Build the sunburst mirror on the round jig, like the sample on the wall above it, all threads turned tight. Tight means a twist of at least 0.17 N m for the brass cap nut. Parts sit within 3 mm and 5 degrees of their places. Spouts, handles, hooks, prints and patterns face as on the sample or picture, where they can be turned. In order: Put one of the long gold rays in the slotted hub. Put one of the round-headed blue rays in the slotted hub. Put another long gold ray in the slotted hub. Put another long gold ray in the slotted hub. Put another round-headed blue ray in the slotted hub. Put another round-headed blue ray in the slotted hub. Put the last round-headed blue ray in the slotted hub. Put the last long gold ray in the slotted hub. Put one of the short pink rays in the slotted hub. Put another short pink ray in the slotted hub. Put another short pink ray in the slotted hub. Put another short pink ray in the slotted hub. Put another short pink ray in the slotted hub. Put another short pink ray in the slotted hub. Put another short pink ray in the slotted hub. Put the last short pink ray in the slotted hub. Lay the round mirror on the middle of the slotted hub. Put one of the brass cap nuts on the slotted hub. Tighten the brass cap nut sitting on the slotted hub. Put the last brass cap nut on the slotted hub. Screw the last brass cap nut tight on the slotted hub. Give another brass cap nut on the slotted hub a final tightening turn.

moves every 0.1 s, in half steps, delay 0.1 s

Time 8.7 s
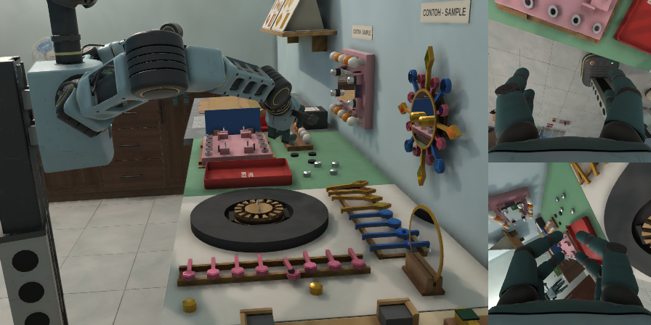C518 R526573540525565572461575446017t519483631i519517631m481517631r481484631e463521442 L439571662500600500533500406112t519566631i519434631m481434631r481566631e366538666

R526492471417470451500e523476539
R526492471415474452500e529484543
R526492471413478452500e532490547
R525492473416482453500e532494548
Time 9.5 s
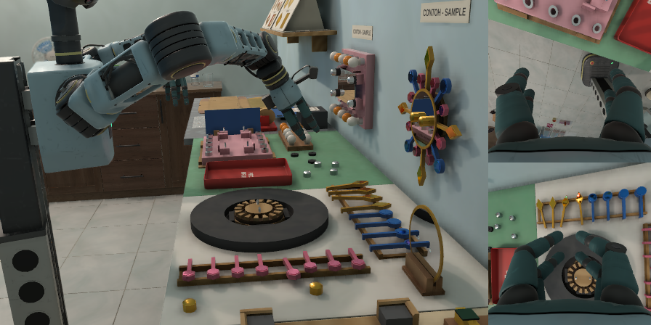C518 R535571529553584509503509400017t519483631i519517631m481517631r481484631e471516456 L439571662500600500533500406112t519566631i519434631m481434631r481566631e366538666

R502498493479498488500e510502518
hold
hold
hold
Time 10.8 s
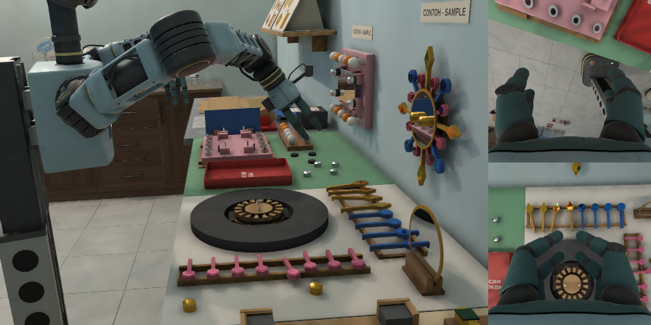C518 R535571528558582502504500400017t519483631i519517631m481517631r481484631e472516458 L439571662500600500533500406112t519566631i519434631m481434631r481566631e366538666

hold
R512512498
R527526500500498500500
R550546499
R569562499500496500500
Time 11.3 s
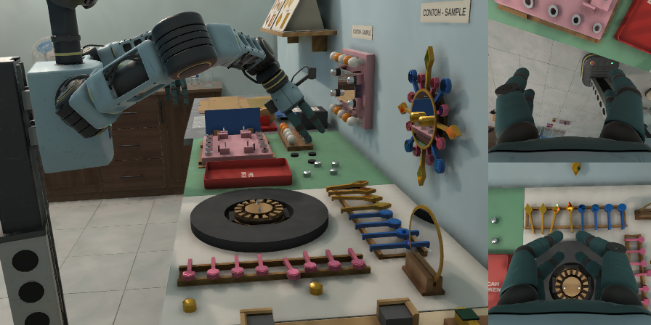C518 R540576529557582503505500400017t519483631i519517631m481517631r481484631e474518459 L439571662500600500533500406112t519566631i519434631m481434631r481566631e366538666

R588578499500494500500
R603590501500492500500
R611600500
R613602499501494497500
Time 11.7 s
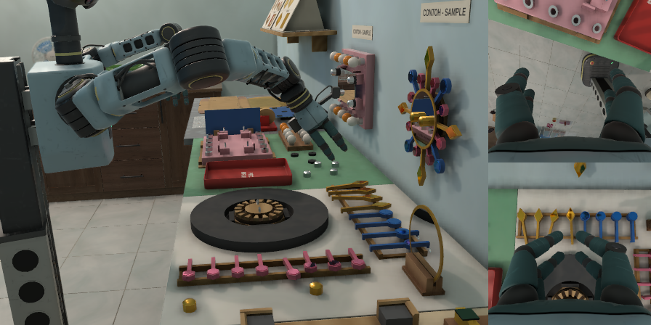C518 R555589529556583504508500400017t519483631i519517631m481517631r481484631e480525466 L439571662500600500533500406112t519566631i519434631m481434631r481566631e366538666

R605594500501494497500
R592582500501494497500
R573564500501494497500
R554548497
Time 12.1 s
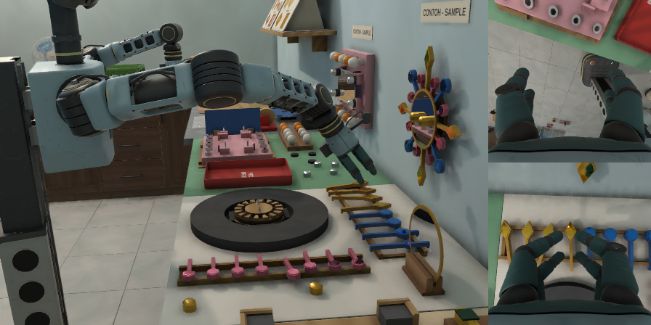C518 R571603529556583506511500401017t519483631i519517631m481517631r481484631e485536477 L439571662500600500533500406112t519566631i519434631m481434631r481566631e366538666

R533530498
hold
hold
hold
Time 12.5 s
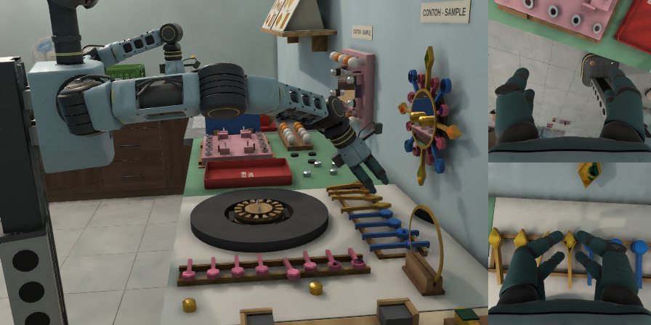C518 R576607529557582507512500401017t519483631i519517631m481517631r481484631e486540480 L439571662500600500533500406112t519566631i519434631m481434631r481566631e366538666

hold
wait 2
R496510499
R496522499
R496538499500498500500
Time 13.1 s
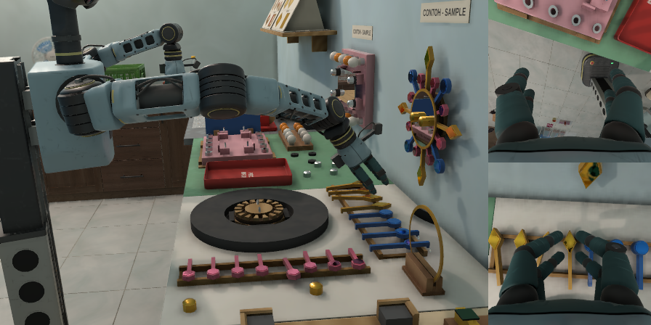C518 R576609529557582507512500401017t519483631i519517631m481517631r481484631e486541481 L439571662500600500533500406112t519566631i519434631m481434631r481566631e366538666

R496546499
R497548497e504520518
R497544497t500504500i500496500m500495500r500505500e500518515
R497534497
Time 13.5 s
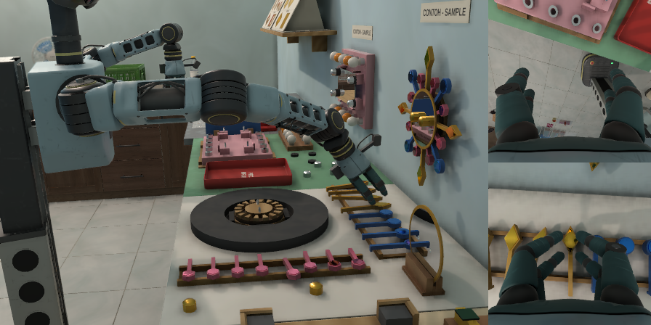C518 R576616529557582507512500401016t519484631i519516631m481516631r481484631e486544482 L439571662500600500533500406112t519566631i519434631m481434631r481566631e366538666

R497524499t500504500i500495500m500495500r500505500
Rt500504500i500495500m500495500r500505500
Rt500504500i500496500m500495500r500505500
Rt500504500i500495500m500495500r500505500
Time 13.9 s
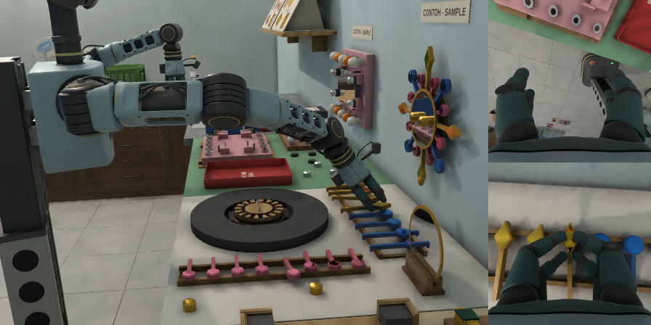C518 R576619530557582507513500401005t519489631i519511631m481511632r481489632e487545483 L439571662500600500533500406112t519566631i519434631m481434631r481566631e366538666

Rt500504500i500495500m500500499r500500499
R497488497t500504500i500495500m500500499r500500499
R496474499t500504500i500496500
R482458504499490504500t500501499i500497498m500493498r500507498
